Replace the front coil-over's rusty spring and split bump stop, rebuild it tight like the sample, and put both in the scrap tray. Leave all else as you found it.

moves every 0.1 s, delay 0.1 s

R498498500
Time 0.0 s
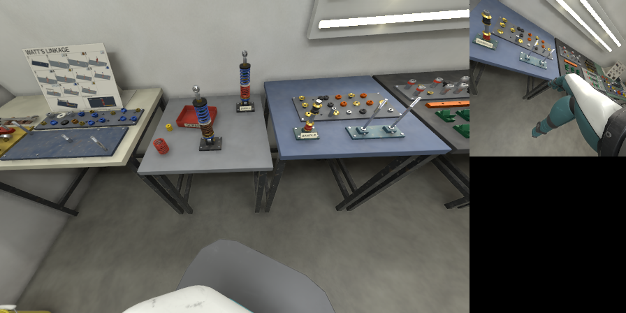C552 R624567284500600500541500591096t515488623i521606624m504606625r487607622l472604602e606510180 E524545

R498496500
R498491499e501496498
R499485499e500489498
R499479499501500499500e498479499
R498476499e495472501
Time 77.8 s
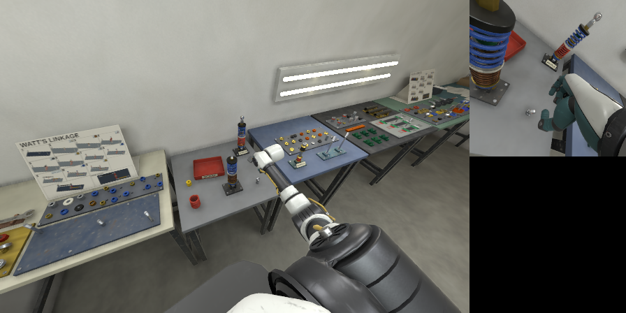C543 R533667400500600500478500598021t516521607i517571607m506544574r490541565l479539559e559624299 E468543

R489478497500518500500t500501500m500500501
R489480496500518500500t500502499i501497499m500500499
R488480496500519500500t500501500i500499500m500500499
R487481496500518500500t500502500i500498500
R487482496500518500500t500501501i499502501
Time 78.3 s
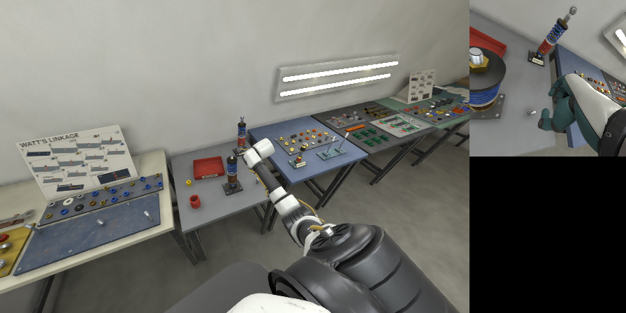C543 R527657399500600500510500600018t517523606i517569607m506544574r490541565l479539559e549626299 E468543

R487483495500518499500i500501500m500500501
R486483495500519499500
R485483495500519500500
R484483495500518500500
R484484494500518500500
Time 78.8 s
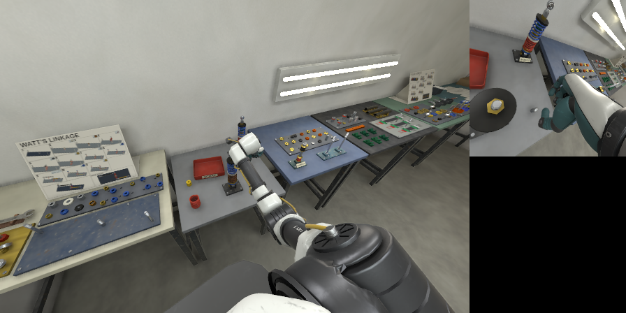C543 R521650397500600500541500591017t517524607i517570607m506544575r490541566l479539559e534626302 E468543

R483485494499518499500
R483485494499518499500
R482484494500518500500
R481484494500518500500
R480483494500518500500
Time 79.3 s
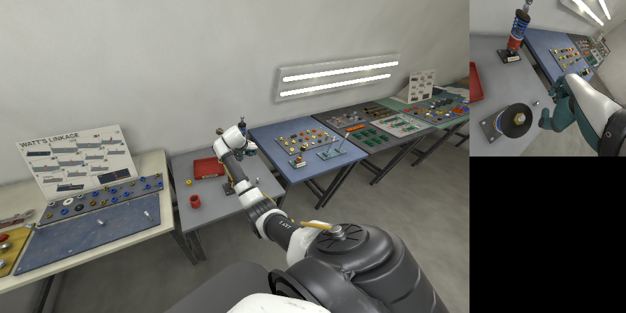C543 R512643394500600500567500574017t517524607i517570607m506544575r490541566l479539559e519621305 E468543

R479482494500519500500
R478482493500519500500
R477484492500518500500
R478498492500517499500
R482513493500515499500
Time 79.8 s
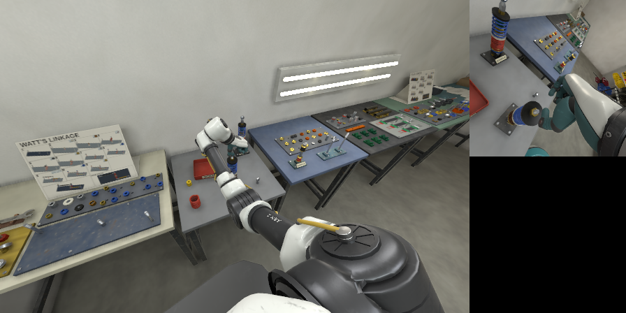C543 R502635391500600500587500549017t517524607i517570607m506544575r490541566l479539559e506613308 E468543

R489520495500510500500
R496517498
R500510499
hold
R500500498
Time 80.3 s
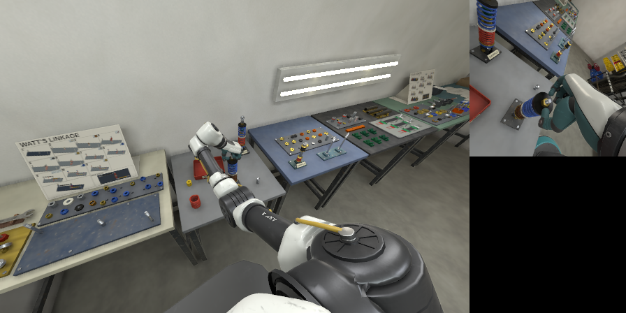C543 R498643390500600500592500538017t517524607i517570607m506544575r490541566l479539559e504612307 E468543

hold
hold
R499498499
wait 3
R500499498
R500501498
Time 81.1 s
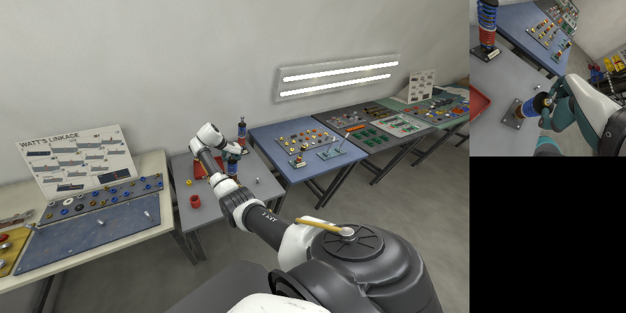C543 R498644390500600500592500538017t517524607i517570607m506544575r490541566l479539559e504612307 E468543

R500502499
R500503499
R500503499
R500504498
R500498498
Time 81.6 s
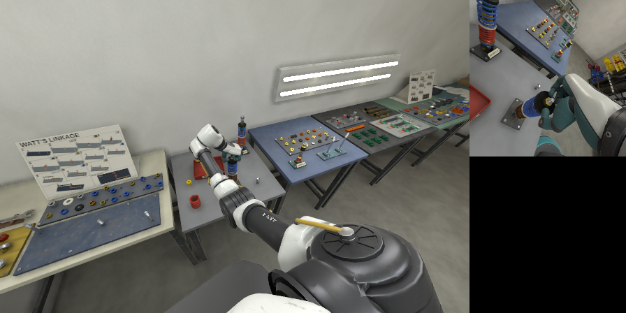C543 R498646390500600500592500538017t517524607i517570607m506544575r490541566l479539559e504613307 E468543

hold
Ri500501501
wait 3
Rt500501499i499499500
Rt501505499i500495500
R499498499500499500500t501505500
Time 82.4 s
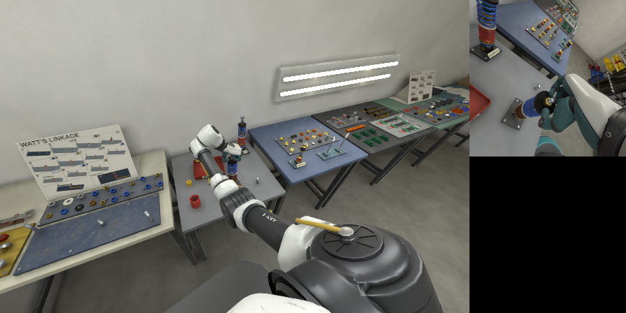C543 R498645390500600500592500538016t517525606i517569608m506544575r490541566l479539559e504613307 E468543

Ri501495500
Ri501495500
Rt500501500i501495500
Rt499497500i500495500
Rt499496500i500495500
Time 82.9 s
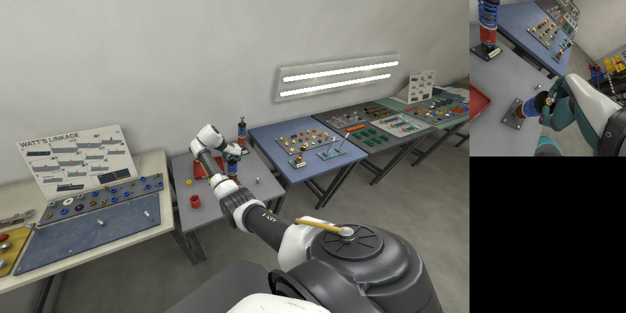C543 R498645390500600500592500539009t518529607i518562608m506544575r490541566l479539559e504613307 E468543

R500498498t500504498i500496498m500500499
Rt501513495i502490494m500500497r500500498l500500498
Rt502520491i503484489r500500497l501500497
Rt502518491i504483488m500500497
Rt503520490i504480487m500500497r500500497l501501497
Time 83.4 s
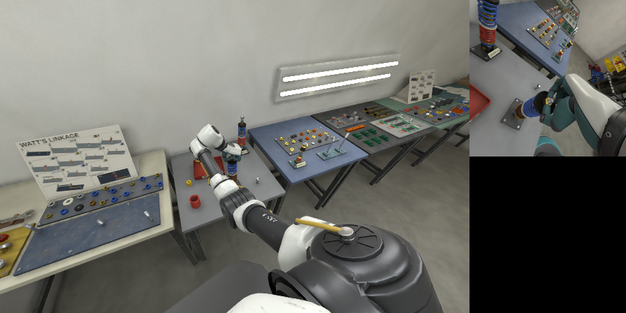C543 R498645390500600500592500539004t518532605i520560608m506544572r490541563l479539557e504613307 E468543

Rt502519490m500500497r500500497
Rm500500497l501500498
Rt503519489m500500497r500501497l500500498
R500499498500497500500
R500499498500491500500m500500497r500501497l500500498
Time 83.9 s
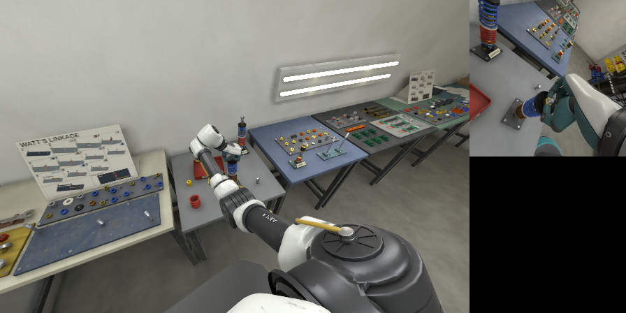C543 R498645390500600500591500540004t517533606i518561608m506544567r490541559l479540554e504613307 E468543

R500499498500486500500
R500499499500484500500m500500497r500501498l500501498
R500499499500483499500
R500499499500482499500
R500499499500482500500m500501499r500501499l500501499
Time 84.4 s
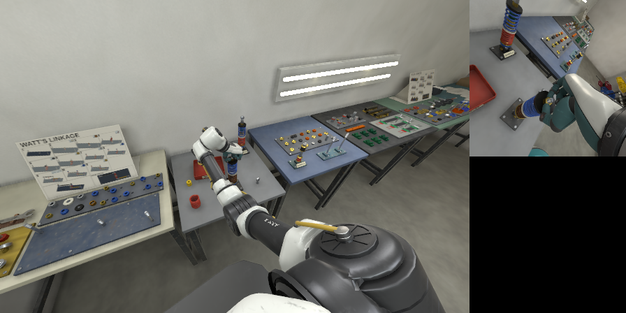C543 R498645391500600499577500563004t519533606i518561608m507544564r490542557l478541551e508619303 E468543

R500499499501482500500
R500499499501483500500
R500499499500482500500
R500499499500486500500
hold
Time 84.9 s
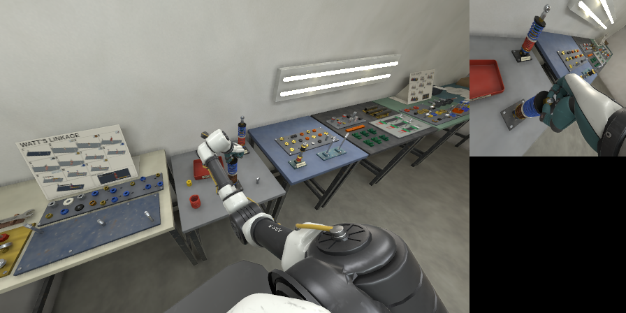C543 R498645391500600500556500583005t518533606i518561608m506545563r490543556l478541551e512623299 E468543

R500499499
R500499499500500500500
hold
R500499499500497500500t501517490i504480487
R500499499500480500500t501515492i504482489
R500499500500461500500t500513493i503484490
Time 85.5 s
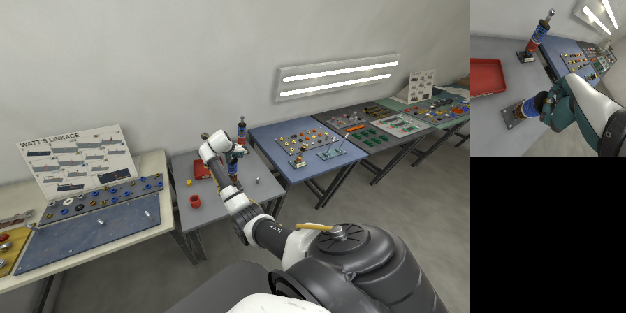C543 R498645391500600499551500586005t518533606i518560608m506545563r490543556l478541551e515624299 E468543

R500499500500450500500t500512494i502485491
R500499500500448500500t500511494i502486491
R499499500500447501500t501510495i499488493
R498499500500447501500
R498499499500448500500
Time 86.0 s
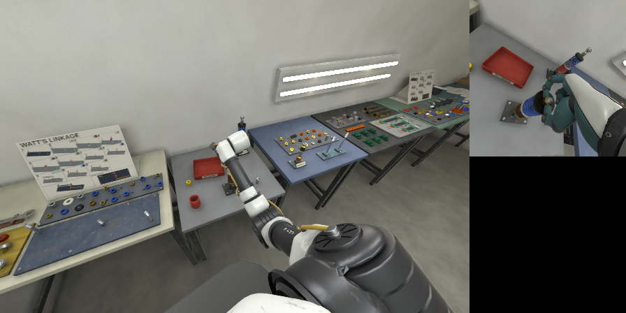C543 R498645392500600499469501595004t515533606i525559608m506545563r490543556l478541551e534627301 E468543

R499499499500447500500t503509495
R499499500500447501500i501488493
R499499500500447501500
R499499499500448501500t501509495
R499499499500449500500
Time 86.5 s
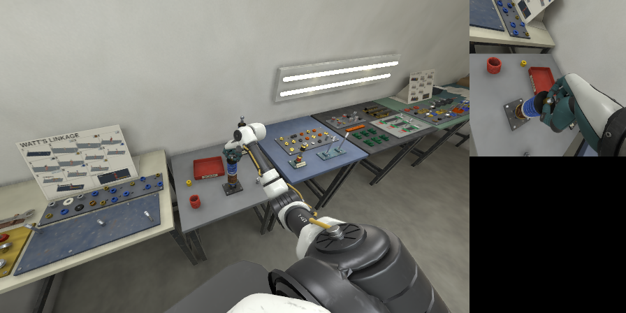C543 R497645392501600500406500534005t518533606i518560608m506545563r490543556l478541551e542615314 E468543

R499499499500453500500
R499499499500458500500
R499499499500466500500
R500499498500480500500
R500499498
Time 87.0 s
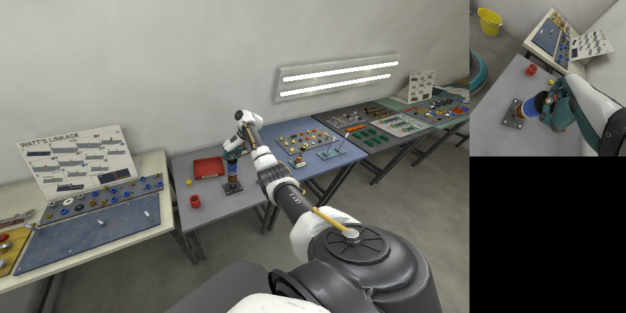C543 R497645392500600500406500465005t519533606i518560608m506545563r490543556l478541551e530599326 E468543

hold
R500499498500500499500
hold
Rt500508496i502490494
R500499498500501500500t500504499i501495498
